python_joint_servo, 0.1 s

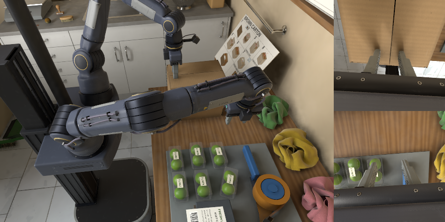R joints 15 54 38 51 -36 83 -74, 628 -195 1043, 1 25 -97, 100 -2 0, 50. L joints -22 27 4 95 -21 69 35, 440 80 1080, 0 0 -100, -1 -100 0, 37. Torso joints 562. Base. Camera 351 -725 1657, 4 71 -71, 99 -10 -5
right.servo_j([0.262, 0.948, 0.663, 0.898, -0.622, 1.449, -1.291])
right.gripper.move(0.050)
left.servo_j([-0.387, 0.469, 0.072, 1.656, -0.372, 1.197, 0.614])
left.gripper.move(0.037)
torso.move(0.562)
base.move(0.000, 0.000, 0.000)

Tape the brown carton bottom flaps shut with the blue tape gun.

right.servo_j([0.264, 1.011, 0.587, 0.729, -0.699, 1.519, -1.419])
left.servo_j([-0.379, 0.479, 0.070, 1.670, -0.372, 1.175, 0.611])
left.gripper.move(0.036)
